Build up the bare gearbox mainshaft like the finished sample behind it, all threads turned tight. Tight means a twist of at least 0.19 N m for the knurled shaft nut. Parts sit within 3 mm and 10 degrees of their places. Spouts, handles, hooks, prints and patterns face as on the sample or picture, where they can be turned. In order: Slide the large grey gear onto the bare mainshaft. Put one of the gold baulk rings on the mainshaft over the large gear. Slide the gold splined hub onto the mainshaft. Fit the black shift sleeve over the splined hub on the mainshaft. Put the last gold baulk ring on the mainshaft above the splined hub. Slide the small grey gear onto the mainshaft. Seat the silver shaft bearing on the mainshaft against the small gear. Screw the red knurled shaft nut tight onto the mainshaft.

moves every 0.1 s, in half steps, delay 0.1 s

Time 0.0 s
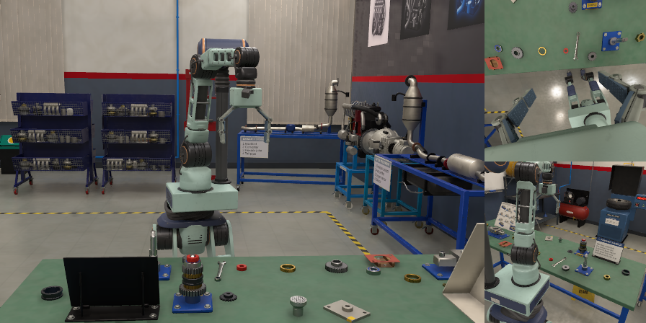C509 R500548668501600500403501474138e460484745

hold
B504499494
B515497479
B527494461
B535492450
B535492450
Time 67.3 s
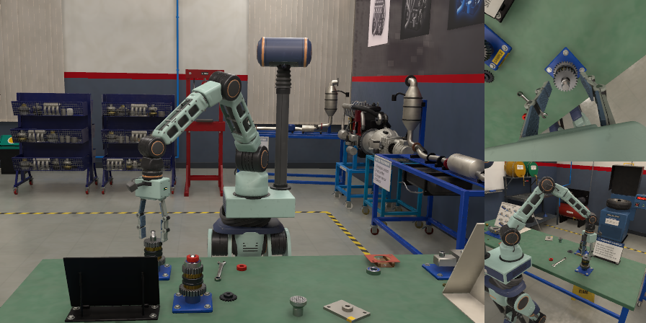C509 R427617639500600499409501542071e481502691

R565442504
R597466505
R609490506
R613504508
R615508508
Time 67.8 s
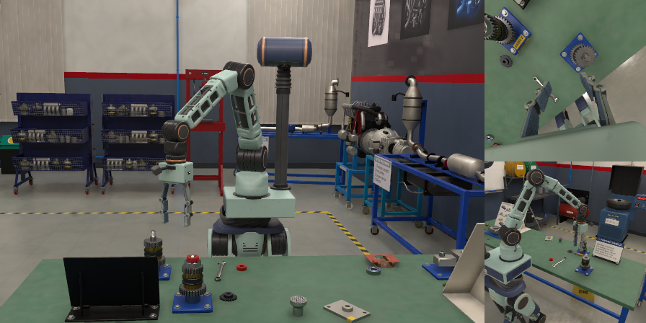C509 R449606641500600499409500542071e493492701

R613508506
R613508506
R613506508
R615506508
R615508508
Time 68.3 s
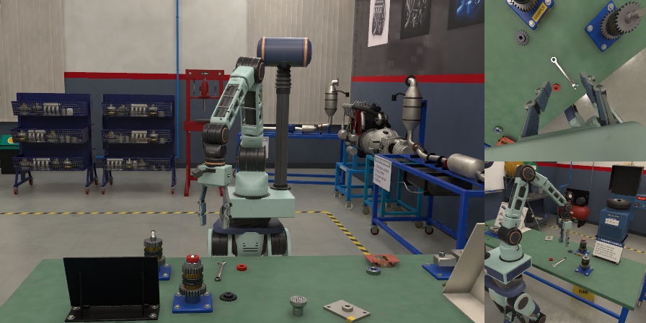C509 R479608643500600499409500543071e504487710

R613508506
R611508506
R613506508
R613506506
R613508506
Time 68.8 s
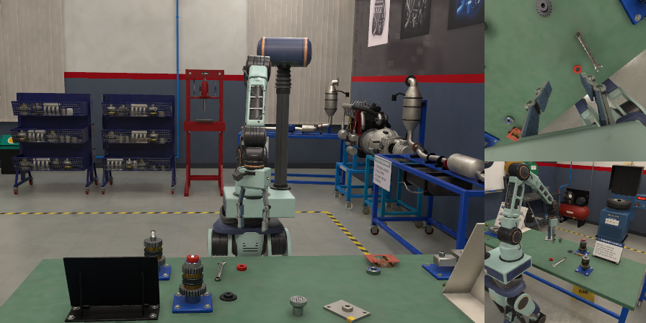C509 R510610645500600499410500543071e511486714

R613510508
R613508508
R613506506
R613506506
R611508506500500500500
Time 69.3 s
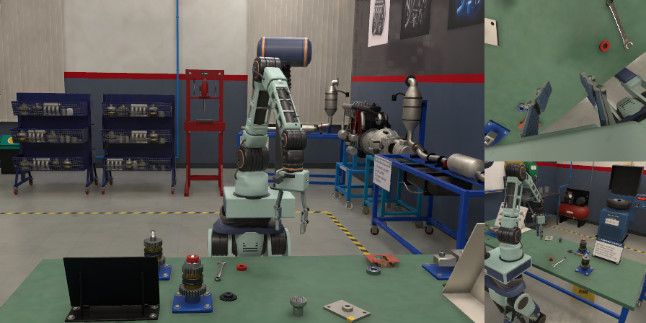C509 R542612647500600499410500543071e519487712

R611508506
R613508506
R613508508
R613510508
R611514506
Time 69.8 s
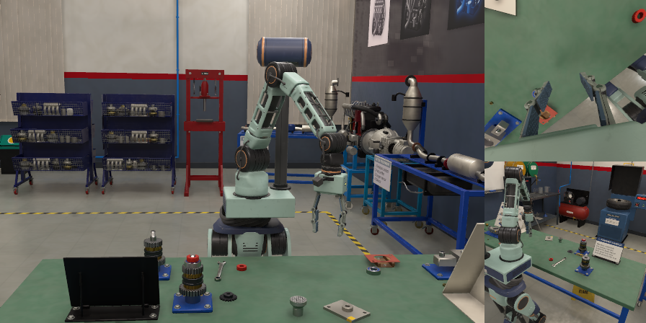C509 R572615649499600500410499543071e531491707

R609524506
R607534506500500498500
R599548505
R587566504
R567576504
